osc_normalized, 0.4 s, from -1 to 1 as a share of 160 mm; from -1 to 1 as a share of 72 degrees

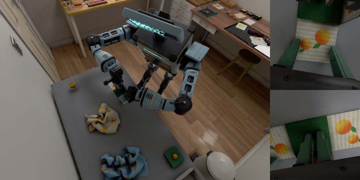R 453 -107 20, 1 0 -100, -25 -97 0, 9. L 475 -7 16, -12 -35 -93, -94 34 0, 55. Base. Camera 861 331 930, -45 -31 -84, -62 79 5

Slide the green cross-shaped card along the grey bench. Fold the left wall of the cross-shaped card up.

[-0.009, 0.003, 0.005, -0.003, -0.002, -0.010, 0.83, 0.000, 0.000, 0.000, 0.000, 0.000, 0.000, -0.02, 0.000, 0.000, 0.000]
